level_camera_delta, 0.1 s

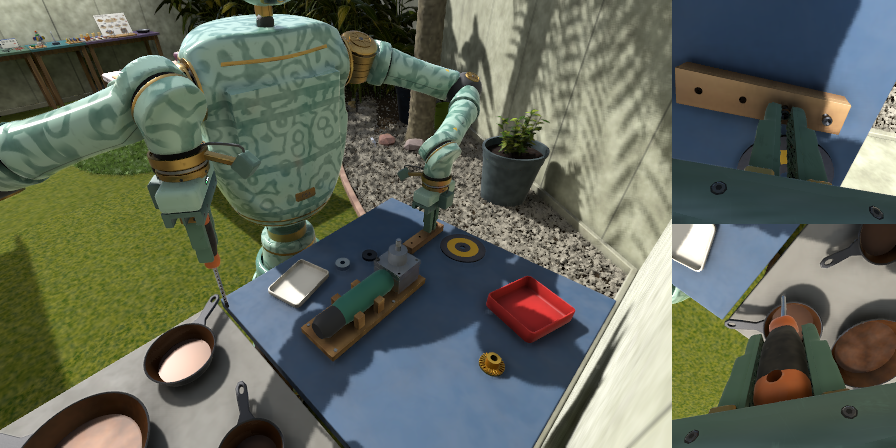R -205 314 396, -2 100 -1, 14 -1 -99, 30. L 218 547 734, 0 100 0, 74 0 68, 7. Base. Camera 585, -3 58 81, 100 5 0

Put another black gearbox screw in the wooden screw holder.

R500500500500500500470 L500505500500500500493 B500500500
